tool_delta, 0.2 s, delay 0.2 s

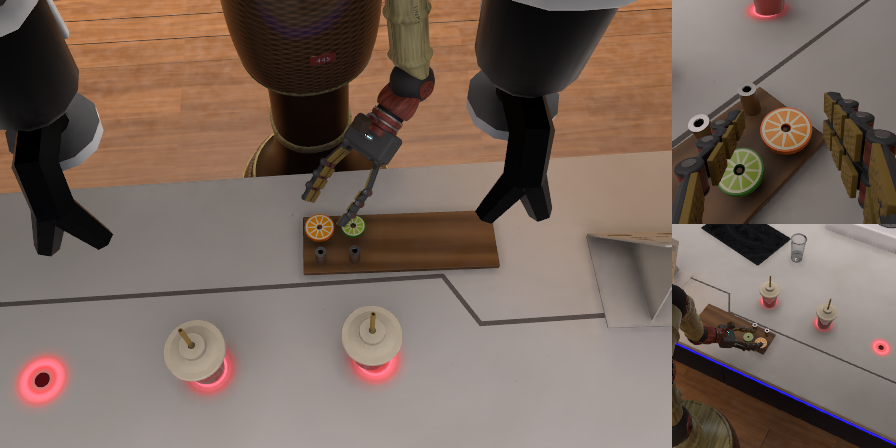R -31 1046 588, -56 53 -64, -74 1 67, 72. Camera 2049, -1 89 46, 100 2 0

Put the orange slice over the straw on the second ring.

R484501530500500500500
